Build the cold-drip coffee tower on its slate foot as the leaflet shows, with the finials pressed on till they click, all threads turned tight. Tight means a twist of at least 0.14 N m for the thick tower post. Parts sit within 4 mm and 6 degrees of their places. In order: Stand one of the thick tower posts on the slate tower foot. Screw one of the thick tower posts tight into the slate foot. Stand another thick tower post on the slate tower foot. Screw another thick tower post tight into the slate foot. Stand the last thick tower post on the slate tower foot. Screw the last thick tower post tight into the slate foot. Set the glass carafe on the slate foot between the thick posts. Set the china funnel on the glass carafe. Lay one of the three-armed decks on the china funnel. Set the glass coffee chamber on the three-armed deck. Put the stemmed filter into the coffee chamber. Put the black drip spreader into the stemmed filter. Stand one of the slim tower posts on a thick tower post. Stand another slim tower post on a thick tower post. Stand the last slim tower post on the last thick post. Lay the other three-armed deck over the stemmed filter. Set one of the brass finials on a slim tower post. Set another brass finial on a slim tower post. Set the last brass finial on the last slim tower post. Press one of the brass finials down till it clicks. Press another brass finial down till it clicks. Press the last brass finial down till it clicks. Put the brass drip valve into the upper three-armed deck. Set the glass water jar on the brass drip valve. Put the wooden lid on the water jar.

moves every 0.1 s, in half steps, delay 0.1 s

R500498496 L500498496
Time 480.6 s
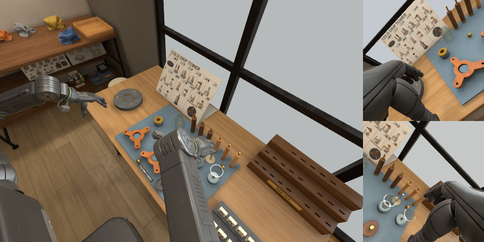C551 R516622314500600500575500566081t513490603i518589604m503590605r489590602l476588586e509575223 L408643379500600500425500433081t513510603i518411604m503410605r489410602l476412586e321621343

R500492496 L500492496
R500480498e500482502 L500478498e502480502
R500462498e500464502 L500460498e502462502
R500444498e500450502 L500444498e502446502
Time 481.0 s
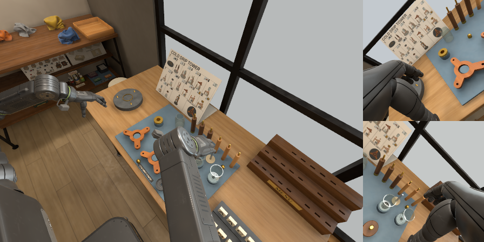C551 R516617315500600500575500566081t513490603i518589604m503590605r489590602l476588586e509573223 L408639379500600500425500433081t513510603i518411604m503410605r489410602l476412586e321619344

R498438496e500446502 L500438496e502444502
R500440496e500446502 L500440496e502444502
R500452496e502448502 L500450496e500446500
R500470496e502464502 L500468498e498460498
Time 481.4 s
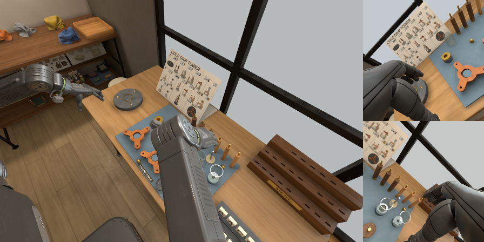C551 R516609314500600500575500566081t513490603i518589604m503590605r489590602l476588586e509563223 L408630379500600500425500433081t513510603i518411604m503410605r489410602l476412586e322609344

hold
hold
hold
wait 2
B504502502
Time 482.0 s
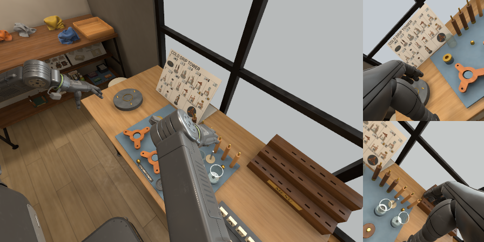C551 R516607314500600500575500566081t513490603i518589604m503590605r489590602l476588586e509561223 L408628379500600500425500433081t513510603i518411604m503410605r489410602l476412586e321607344

B513508505
L500500500 B524515509
B534521513
B543526517
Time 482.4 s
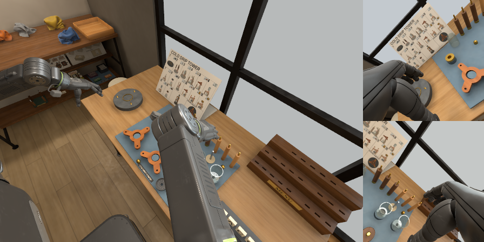C551 R517606323500600500574500568081t513490603i518589604m503590605r489590602l476588586e513561236 L408628386500600500427500432081t513510603i518411604m503410605r489410602l476412586e322606352

B549530519
B551532520
B551532520
B548530519
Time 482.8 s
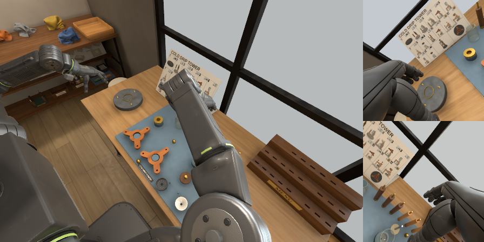C551 R519607355500600499570501572081t513490603i518589604m503590605r489590602l476588586e519561267 L406629411500600500431500428081t513510603i518411604m503410605r489410602l476412586e322607371

B542526517
B533521513
B523514509
B512507504
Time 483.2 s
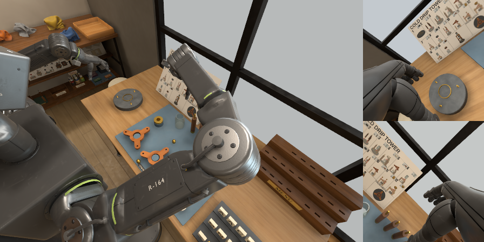C551 R519607380500600499566501575081t513490603i518589604m503590605r489590602l476588586e523561288 L403629431500600499434500425081t513510603i518411604m503410605r489410602l476412586e321607385

hold
hold
hold
hold
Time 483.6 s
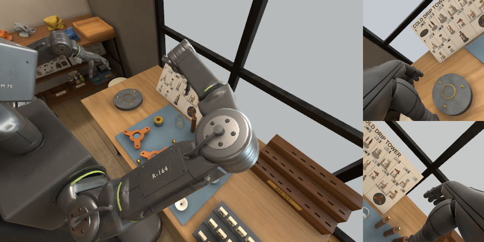C551 R519607380500600500566500575081t513490603i518589604m503590605r489590602l476588586e523561289 L403628431500600500434500425081t513510603i518411604m503410605r489410602l476412586e321607386

hold
hold
hold
hold
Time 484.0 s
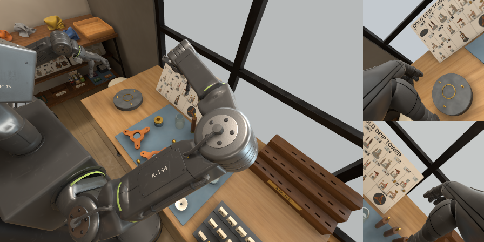C551 R519607381500600499566501575081t513490603i518589604m503590605r489590602l476588586e523561289 L403629432500600500434500425081t513510603i518411604m503410605r489410602l476412586e321607386

R516502478
R533506462
R553512439
R565512425
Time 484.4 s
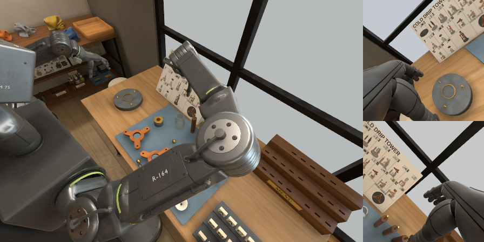C551 R523608376500600500566500575081t513490603i518589604m503590605r489590602l476588586e526563284 L403629432500600500434500425081t513510603i518411604m503410605r489410602l476412586e321607386

R571514417
R573514415 L500498496
R573516415e517530416
R573516415
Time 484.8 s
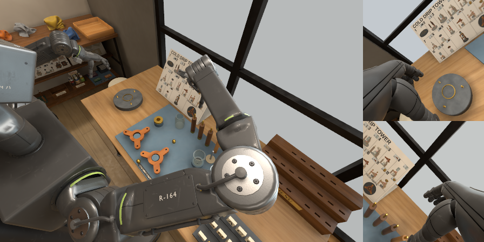C551 R534610364500600500566500575081t513490603i518589604m503590605r489590602l476588586e531568268 L403628432500600500434500425081t513510603i518411604m503410605r489410602l476412586e321607386

R573516415
R573514415
R575514415
R575514415
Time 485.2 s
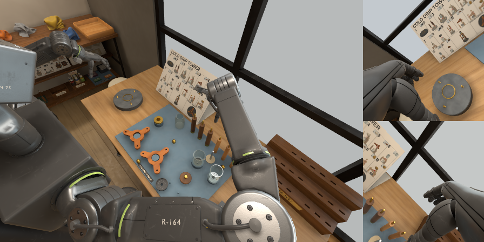C551 R547613349500600500566500575081t513490603i518589604m503590605r489590602l476588586e532576254 L403628432500600500434500425081t513510603i518411604m503410605r489410602l476412586e321607386

R573514417
R573516417
R573516417e489534442
R573516415
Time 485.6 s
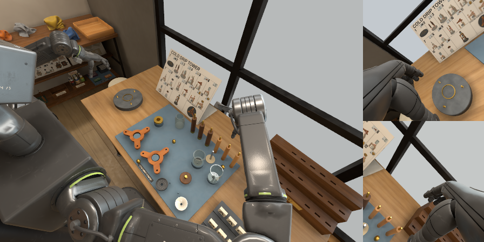C551 R560616335499600500566500575081t513490603i518589604m503590605r489590602l476588586e531583242 L403628432500600500434500425081t513510603i518411604m503410605r489410602l476412586e322607386

R571514415
R569514419
R561512429
R549508443
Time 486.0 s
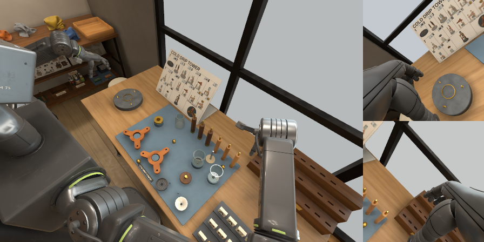C551 R573619321499600500566500575081t513490603i518589604m503590605r489590602l476588586e529589234 L403628432500600500434500425081t513510603i518411604m503410605r489410602l476412586e322607386

R529504464
hold
hold
hold
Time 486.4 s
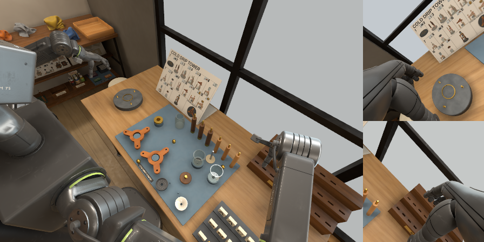C551 R578620315500600500566500575081t513490603i518589604m503590605r489590602l476588586e528591233 L403628432500600500434500425081t513510603i518411604m503410605r489410602l476412586e322607386

hold
hold
hold
R498498498 L498498496
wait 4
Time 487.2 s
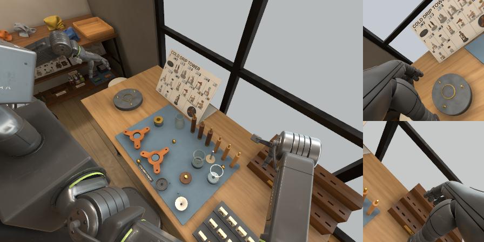C551 R578620315500600500566500575081t513490603i518589604m503590605r489590602l476588586e528591233 L403628432500600500434500425081t513510603i518411604m503410605r489410602l476412586e321607386

L496500500
L494502502498498498500
L492508504496496496500
L490514508494492494500e496518494
L490522510494490492500e502528496
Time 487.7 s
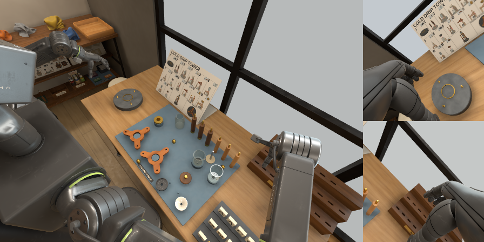C551 R578620315500600500566500575081t513490603i518589604m503590605r489590602l476588586e528591233 L402630432502600498436499423081t513510603i518411604m503410605r489410602l476412586e321608385

L490528512492488490500e498536492
L494536512488488486500e502544492
L500544512486488484500e504552492
L512550510484490482500e514560498
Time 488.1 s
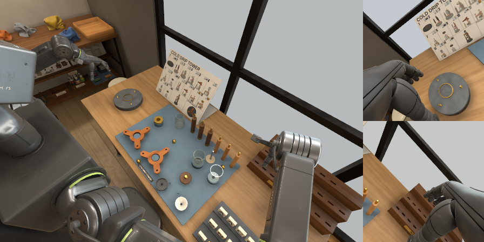C551 R578620315500600500566500575081t513490603i518589604m503590605r489590602l476588586e528591233 L402636435510599491442499419081t513510603i518411604m503410605r489410602l476412586e321615384

L528558506482492480500e522566502
R498498498 L546560501480496478500e532572508
L568562495480500476500e546576515
L592560487480504476500e560576523
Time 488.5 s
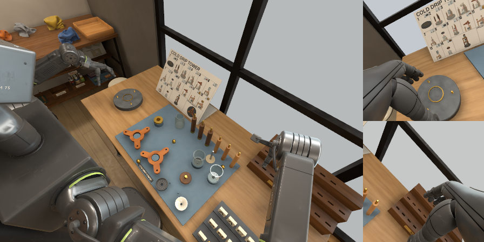C551 R578620315500600500566500575081t513490603i518589604m503590605r489590602l476588586e528591233 L411647435523595479443495418081t513510603i518411604m503410605r489410602l476412586e327627385

L616554478482510478500e574572531
L638544468484516480500e589564539
L655530458488522482500e603552547
L667516446492528484500e613536552
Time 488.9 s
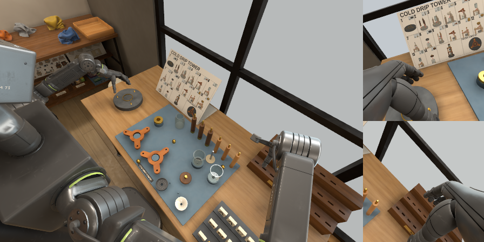C551 R578619315500600500566500575081t513490603i518589604m503590605r489590602l476588586e528591233 L432655430530590468437494423081t513510603i518411604m503410605r489410602l476412586e341638392

L671504434496532488500e619518556
L669494426502534494500e623500558
L659486420510536498500e623480556
L647480418516536502500e621462552
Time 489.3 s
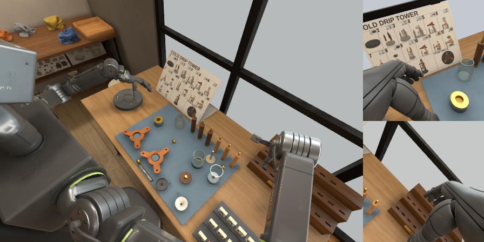C551 R578620315500600500566500575081t513490603i518589604m503590605r489590602l476588586e528591233 L462655418526589462422496438081t513510603i518411604m503410605r489410602l476412586e362639402

L631476420522536504500e615448546
L611478428526532508500e609436540
L591480439530530510500e598426535
L573484451532526512500e586422527
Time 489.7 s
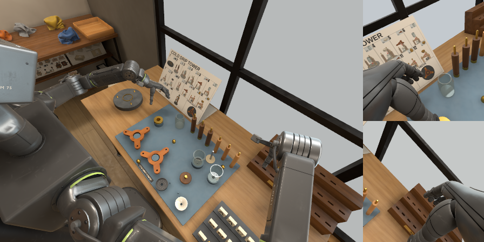C551 R578620315500600500566500575081t513490603i518589604m503590605r489590602l476588586e528591232 L484651405513595473410500456081t513510603i518411604m503410605r489410602l476412586e382629409

L558486465532520512500e574418521
L544488477532516512500e564424513
L534488488530512510500e554434507
L524490494526510510500e544444503
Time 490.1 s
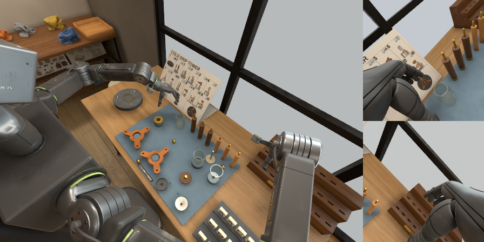C551 R578620315500600500566500575081t513490603i518589604m503590605r489590602l476588586e528591232 L492650401504599491406500465081t513510603i518411604m503410605r489410602l476412586e393616412

L516492500522508508500e534450502
R496498500 L508494502516506506500e524464500
L502494502e514476500
hold
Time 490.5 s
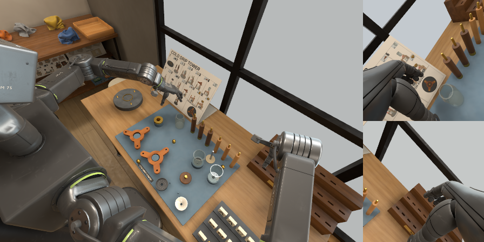C551 R578620315500600500566500575081t513490603i518589604m503590605r489590602l476588586e528590232 L494649402500600499405500469081t513510603i518411604m503410605r489410602l476412586e398608413

L498498500502500500500
hold
hold
hold
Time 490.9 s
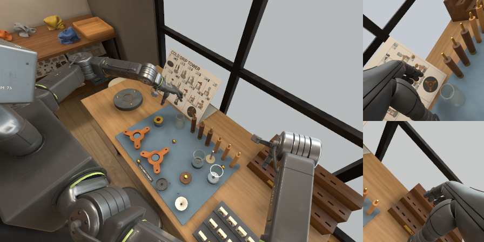C551 R578620315500600500566500575081t513490603i518589604m503590605r489590602l476588586e528591232 L494649402500600500405500469081t513510603i518411604m503410605r489410602l476412586e398608413

hold
hold
L496498500
L494498502
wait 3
L514494494
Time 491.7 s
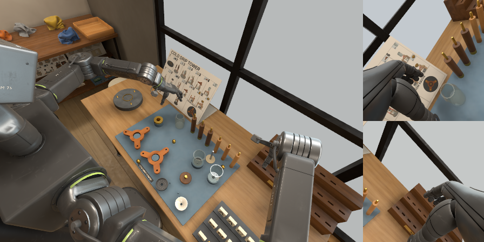C551 R578620315500600500566500575081t513490603i518589604m503590605r489590602l476588586e528591232 L494649402500600500405500469081t513510603i518411604m503410605r489410602l476412586e398608413

L536490485500498500500
L570498475500496500500
L596514467500494500500
L613526462
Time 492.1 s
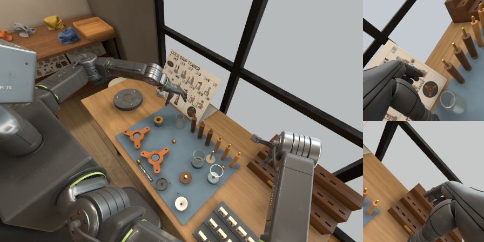C551 R578620315500600500566500575081t513490603i518589604m503590605r489590602l476588586e528591232 L504649399499600500406499467081t513510603i518411604m503410605r489410602l476412586e409608409

L615530460500494498500
L596532467e593508445
L568530475e567508455
L536518485e542506471
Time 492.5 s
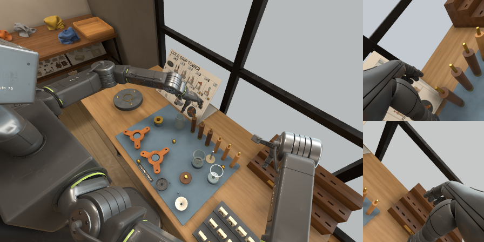C551 R579620315500600500566500575081t513490603i518589604m503590605r489590602l476588586e528591232 L522655393499600499407499464081t513510603i518411604m503410605r489410602l476412586e426610400

L514508494
hold
hold
hold
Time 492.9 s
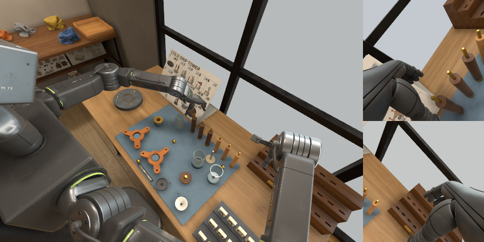C551 R578620315500600500566500575081t513490603i518589604m503590605r489590602l476588586e528591232 L524656392500600499407500464081t513510603i518411604m503410605r489410602l476412586e427611399

hold
Lr500501500
Li501500500m501500500r500517501l501507503
Li502500500r501544490l503531505
Lm502500500r502553464l506551489
Lr502537456l505546464
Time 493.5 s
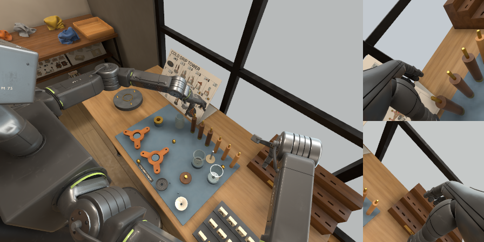C551 R578620315500600500566500575081t513490603i518589604m503590605r489590602l476588586e528591232 L524656392500600499407500464081t513510603i519411604m504410605r490442599l478432591e427611399

Ll505523460
Ll501503475
Lr500500498l500500494
L496502500t500498501i500505501m500503500r500499496l500500498
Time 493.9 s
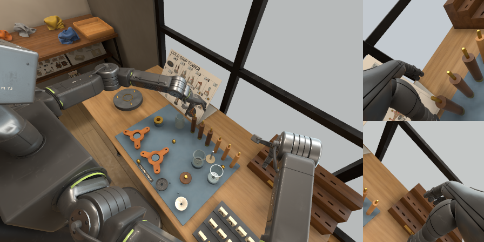C551 R578620315500600500566500575081t513490603i518589604m503590605r489590602l476588586e528591232 L524656392500600500407500464081t513511603i520411604m505410605r492467559l482467552e427611399

L496518500t500492501i500511501m500508500
L496538500502498500500t500489501i500514501m500512500
L496554498t500488501i500512500m500512500
L496562498t500488500i500511500m500512500
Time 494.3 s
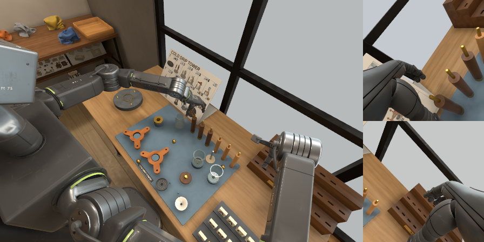C551 R578620315500600500566500575081t513490603i518589604m503590605r489590602l476588586e528591232 L524660392500600500407500464067t513502605i520424606m505420605r492466555l482467550e428614398

L498562498500500500500t500488500i500510500m500512500
L496556500t500489500i500504500m500507500
L496536500t500496500i500504500m500505500
Lt500497500m500503500
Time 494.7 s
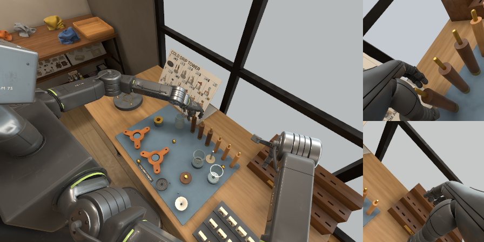C551 R578620315500600500566500575081t513490603i518589604m503590605r489590602l476588586e528591232 L524671392499600500407499464043t513488605i520433606m505432605r492466555l482467550e428619396

Lt500494499i500505499m500504499l500500499
Lt500499500i500501500m500502500l500500499
Lt500495499i500502499m500503499
Lt500499500i500502500m500502500l500500501
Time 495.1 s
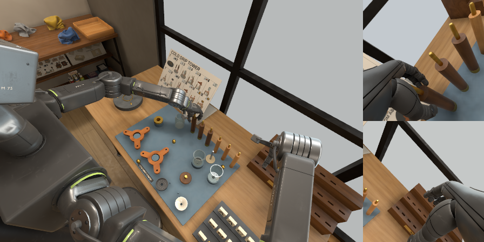C551 R578620315500600500566500575081t513490603i518589604m503590605r489590602l476588586e528591232 L524672392500600500407500464034t513484604i520437605m505437605r492466555l482467549e428619396

Lt500496500i500504500m500504500
Lm500504501
Lt500496500i500504500m500504500
Lt500496500i500504500m500505500
Lt500496500i500504500m500505500
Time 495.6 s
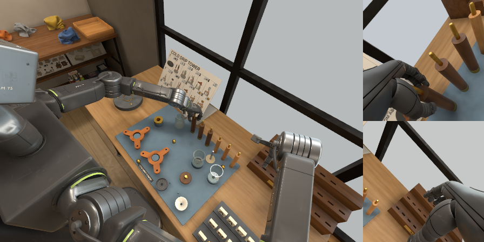C551 R578620315500600500566500575081t513490603i518589604m503590605r489590602l476588586e528591232 L524672392500600500407500464026t513480604i520442605m505441605r492466555l482467550e428619396

Lt500496500i500504500m500505500
Lt500501500i500504500m500499500
Lt500498500i500501500m500501500
Lt500491498i500502499m500504498r500500499l500500498
Lt501485496i499504498m500507497r500500497l501500498
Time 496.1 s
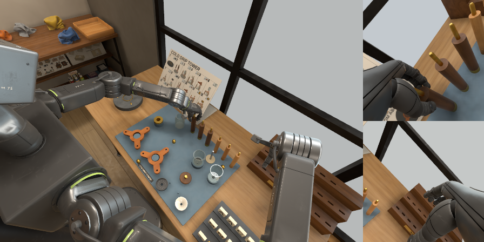C551 R578620315500600500566500575081t513490603i518589604m503590605r489590602l476588586e528591232 L524672392500600500407500464022t513479605i520445605m505444605r492466555l482467550e428619396

Lt501489497i499504499m500505498
Li499505499m500506498l501499498
Lr500500498
L496496500t500490497r500500498l500500498
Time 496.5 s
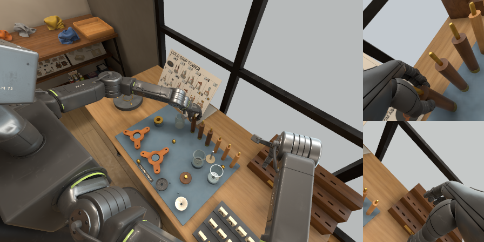C551 R578620315500600500566500575081t513490603i518589604m503590605r489590602l476588586e528591232 L524672392500600500407500464020t513477604i520445605m506445605r492466552l483467547e428619396

L498478500t500489497r500500498l500500498
L496454500r500500498
L492420504500498500500i500506498r500500498l500500498e500456512
L482398512500494500500t501488497m499507498r500500498e490444520
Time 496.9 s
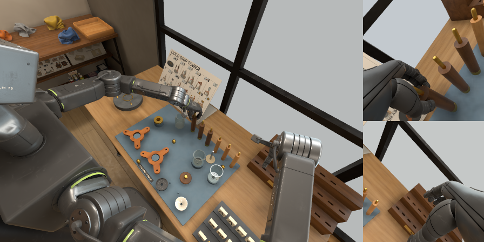C551 R578620315500600500566500575081t513490603i518589604m503590605r489590602l476588586e528591232 L524663393500600500407500463020t513477604i520445605m506445605r492466549l482467545e427616398

L464386527500490500500t501487497r500499498l500499498
L447390543500486500500t501485496i499506498m499508497
L427406559500484500500
L411424569500482502500t501486496r499499499l500499499
